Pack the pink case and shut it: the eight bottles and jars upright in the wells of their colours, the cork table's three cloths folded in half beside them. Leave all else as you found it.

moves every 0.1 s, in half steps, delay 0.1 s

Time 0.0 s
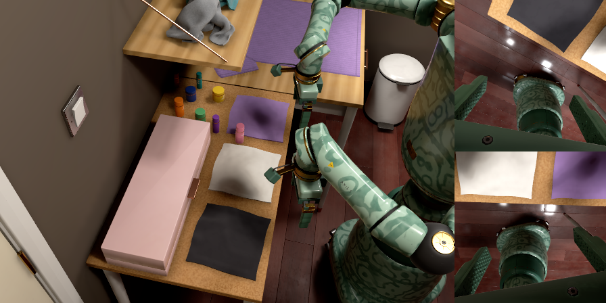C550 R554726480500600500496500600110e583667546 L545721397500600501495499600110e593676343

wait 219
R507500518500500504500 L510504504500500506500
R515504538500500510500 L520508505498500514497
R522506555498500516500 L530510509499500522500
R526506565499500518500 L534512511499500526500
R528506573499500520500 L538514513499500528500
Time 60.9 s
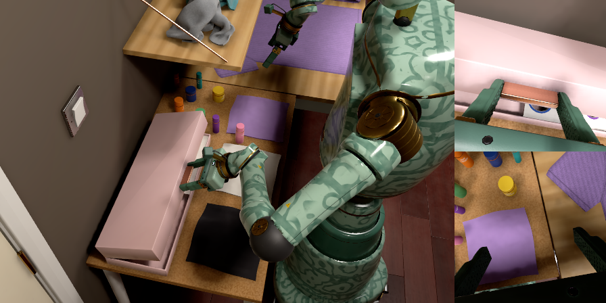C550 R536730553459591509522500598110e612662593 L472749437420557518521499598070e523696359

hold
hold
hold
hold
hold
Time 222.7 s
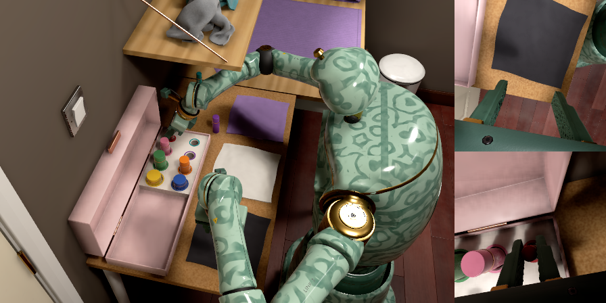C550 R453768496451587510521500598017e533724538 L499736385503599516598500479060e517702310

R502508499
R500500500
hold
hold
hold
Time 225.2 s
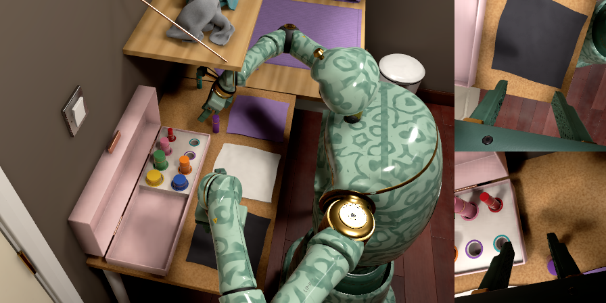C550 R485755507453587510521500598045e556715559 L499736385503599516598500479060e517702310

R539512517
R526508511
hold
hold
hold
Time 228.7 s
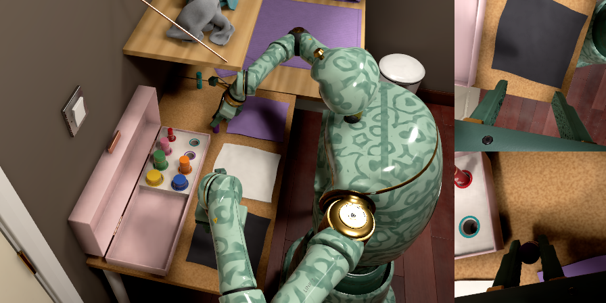C550 R491768510454588510521500598023e562721560 L499736385503599516598500479060e517702310

R496450493
R491446484
R478460463
R469478447500498500500
R461492437500496500500
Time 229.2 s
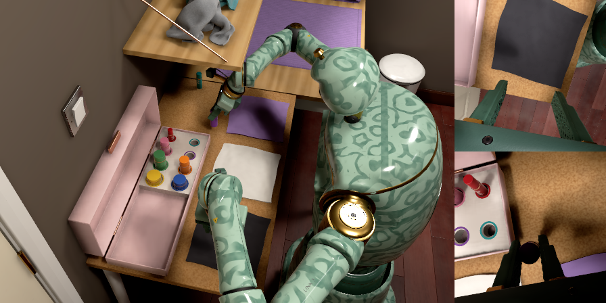C550 R487757505454588510521500598023e552716556 L499736385503599516598500479060e517702310

R463498434
R463498436498498501500
R463498436498496501500
R464498438
R465498440501498502500
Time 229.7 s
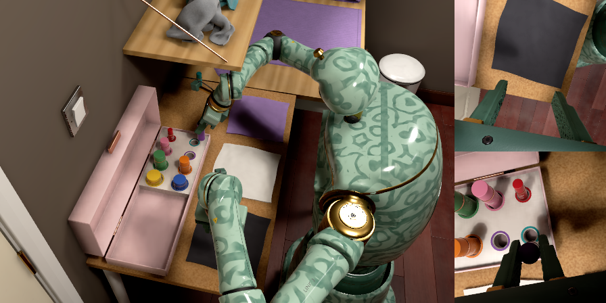C550 R477756488455589508518500598023e536716544 L499736385503599516598500479060e517702310

R469500447501498502500
R476504457
R487514477498498501500
R497522490
R501516497
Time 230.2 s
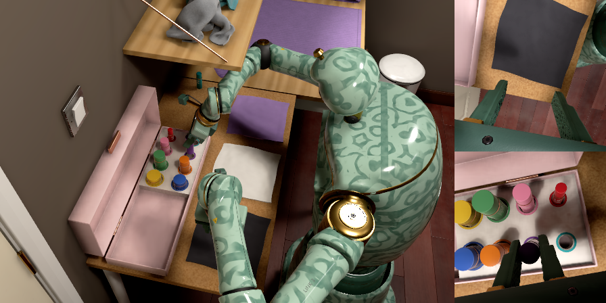C550 R470758477454589508517500599023e530717536 L499736385503599516598500479060e517702310

hold
hold
hold
hold
hold
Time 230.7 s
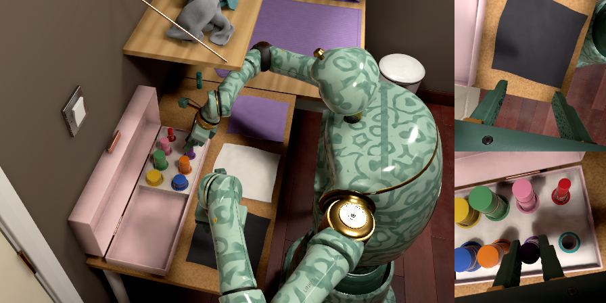C550 R470760477454588507516500599023e530718536 L499736385503599516598500479060e517702310

hold
hold
hold
hold
hold
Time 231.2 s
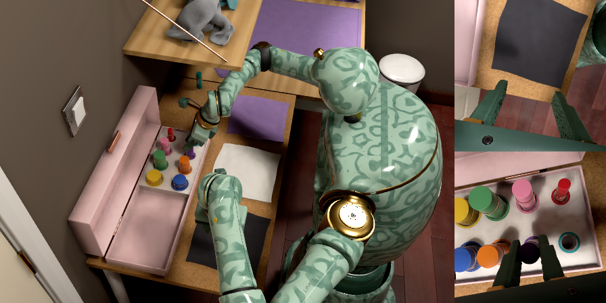C550 R470760477454588507516500599023e530718536 L499736385503599516598500479060e517702310

hold
hold
hold
hold
hold
hold
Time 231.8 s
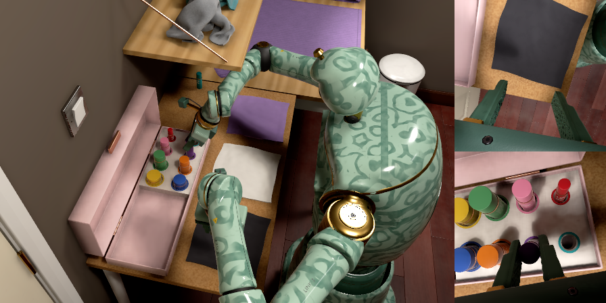C550 R470760477454588507516500599023e530718536 L499736385503599516598500479060e517702310

hold
R500500500
R500504500
R500508500
R500510500
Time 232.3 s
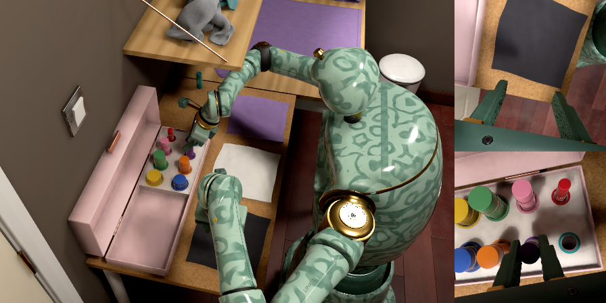C550 R470761477454588507516500599023e530719536 L499736385503599516598500479060e517702310

R500510500
R502510499
R502510499
R503510501
R501510502
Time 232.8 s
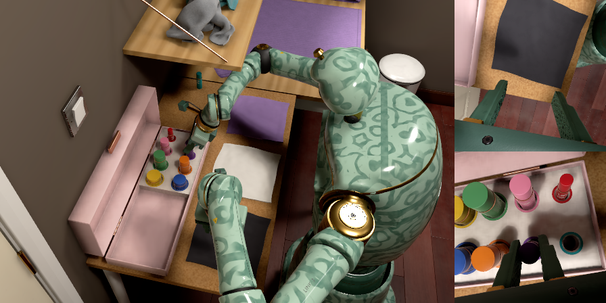C550 R470763477454588507516500599023e530721535 L499736385503599516598500479060e517702310

R500510500
R500510500
R502510499
R502510499
R502510499
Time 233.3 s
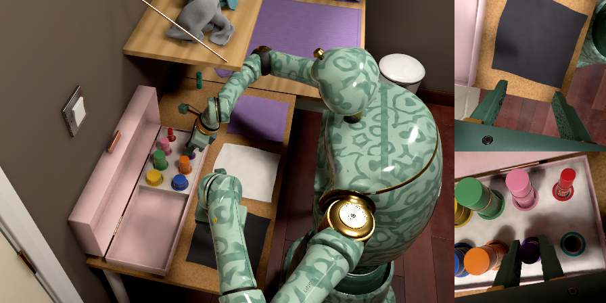C550 R470766477454588507516500599023e531723535 L499736385503599516598500479060e517702310

R500498500
R502498499
hold
hold
hold
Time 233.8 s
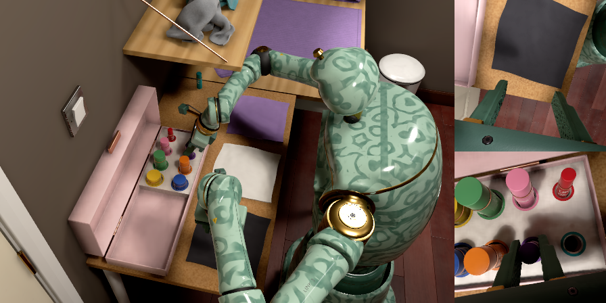C550 R470766477454588507516500599023e531723535 L499736385503599516598500479060e517702310

hold
hold
hold
R500500500500500500512
hold
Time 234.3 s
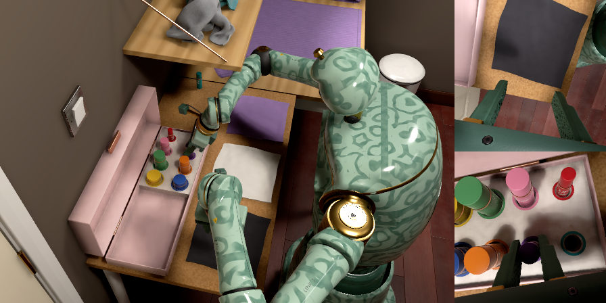C550 R470766477454588507516500599023e531723535 L499736385503599516598500479060e517702310

hold
R503498501
hold
R506482498
R510464499
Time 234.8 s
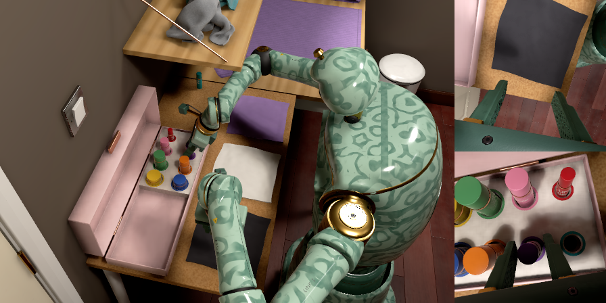C550 R470766477454589507516500599035e531723536 L499736385503599516598500479060e517702310

R513446508
R517440522
R513456548501504502500
R506480574501504502503
R502496587500504500500
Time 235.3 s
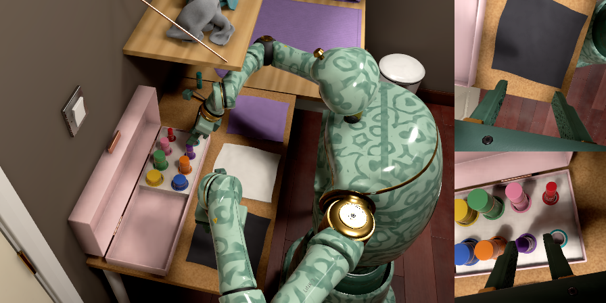C550 R473755482453588508517501598035e533715540 L499736385503599516598500479060e517702310

R503500591500506500500
R503498591503506501500
R503498589503504501500
R503500589501506502500
R503500591501506502500
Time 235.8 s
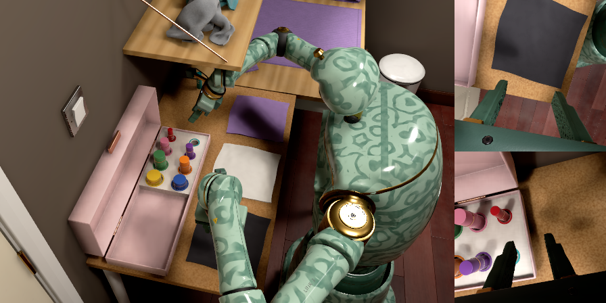C550 R474754506453588510521500598038e547716553 L499736385503599516598500479060e517702310

R503498591501506502503
R503498589
R503498589501504502500
R503500589501506502500
R503498591501506502500
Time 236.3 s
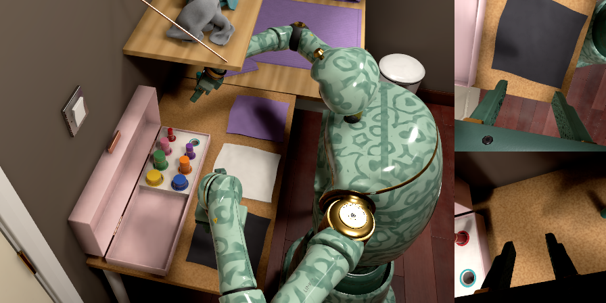C550 R475754530453587512525500597041e561716561 L499736385503599516598500479060e517702310

R503498589501506502500
R502498587501506502503
R504500587
R503504579503504501500
R503510564
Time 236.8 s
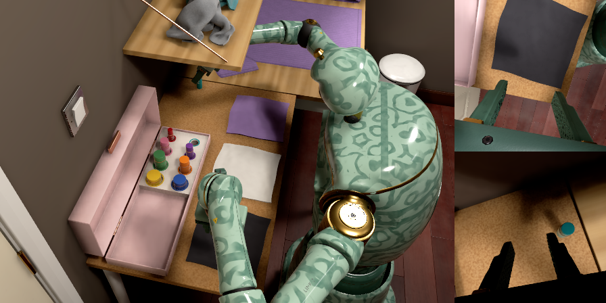C550 R475754554452587514530500595044e571716564 L499736385503599516598500479060e517702310

R503512549
R501512537
R501508523
hold
hold
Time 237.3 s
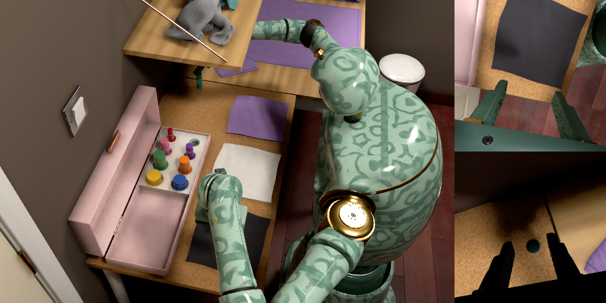C550 R476757567452587516531500595044e573716565 L499736385503599516598500479060e517702310

hold
hold
hold
hold
hold
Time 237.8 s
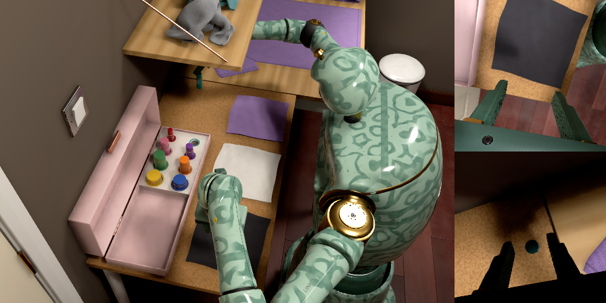C550 R476757567452586516531500595044e573716565 L499736385503599516598500479060e517702310

hold
hold
hold
hold
hold
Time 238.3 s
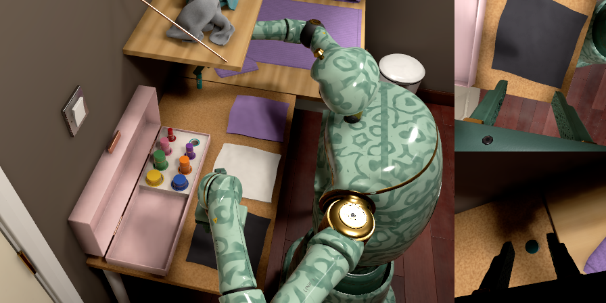C550 R476757567452586516531500595044e573716565 L499736385503599516598500479060e517702310

hold
hold
hold
hold
hold
